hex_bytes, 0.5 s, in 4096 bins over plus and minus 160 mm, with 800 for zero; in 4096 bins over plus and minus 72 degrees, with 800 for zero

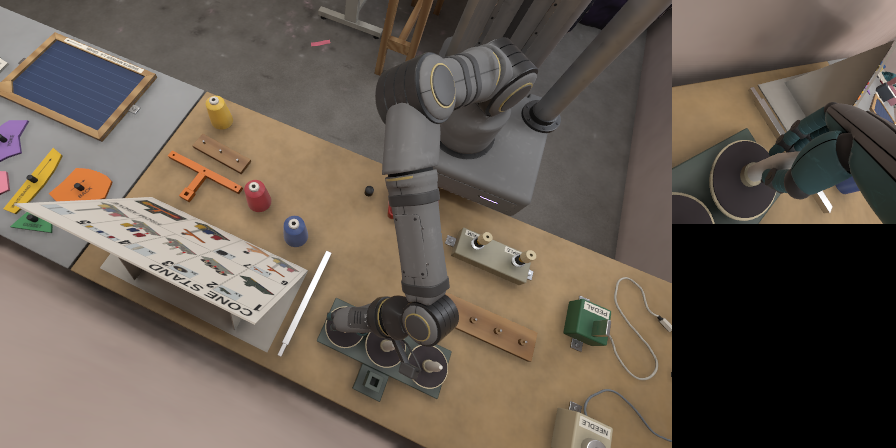R 55 682 49, 1 100 0, -99 1 14, 11, tips 12 26 104, 18 50 105, 3 50 105. Base. Camera 761, 5 93 36, 100 -5 0

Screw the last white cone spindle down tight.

7F97F68098037FBCA1FFF800800800800800800800800800800800800
